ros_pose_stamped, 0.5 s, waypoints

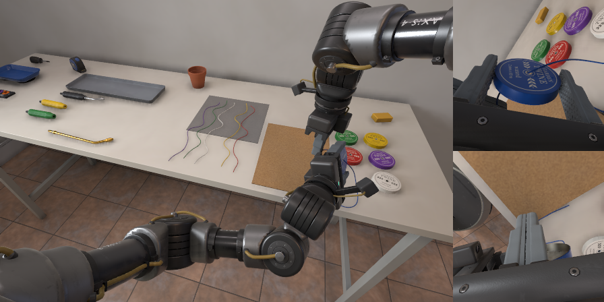R 603 -70 117, -2 -4 -100, 93 -37 0, 0. L 587 -127 112, 92 -37 -14, -28 -36 -89, 69. Camera 130 23 515, 70 21 -69, 28 -96 0
right_pose: {position: {x: 0.6030, y: -0.0704, z: 0.1168}, orientation: {x: 0.828, y: 0.560, z: -0.021, w: 0.012}}
right_gripper: {position: 0.0000}
left_pose: {position: {x: 0.5874, y: -0.1271, z: 0.1118}, orientation: {x: -0.552, y: 0.516, z: -0.612, w: 0.233}}
left_gripper: {position: 0.0691}

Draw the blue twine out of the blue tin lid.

right_pose: {position: {x: 0.6096, y: -0.0541, z: 0.1327}, orientation: {x: 0.834, y: 0.551, z: 0.017, w: -0.008}}
left_pose: {position: {x: 0.5878, y: -0.1266, z: 0.1123}, orientation: {x: -0.531, y: 0.536, z: -0.603, w: 0.259}}
left_gripper: {position: 0.0600}
